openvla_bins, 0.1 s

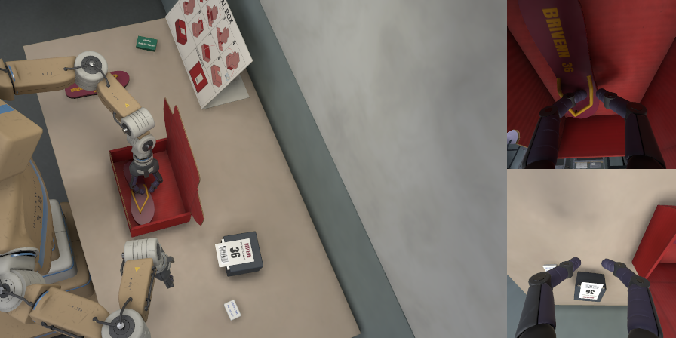R -253 295 1596, 5 30 95, -33 -90 30, 32, tips 0 -25 146, 0 24 146. L -354 70 1800, -7 67 74, 94 -20 28, 13, tips 0 15 146, 0 -15 146. Base. Camera 1760, 19 -38 -91

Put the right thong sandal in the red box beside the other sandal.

128 128 128 128 128 128 63 128 128 128 128 128 128 128 128 128 128 128 128 41 128 128 128 128 129 128 128 128 128
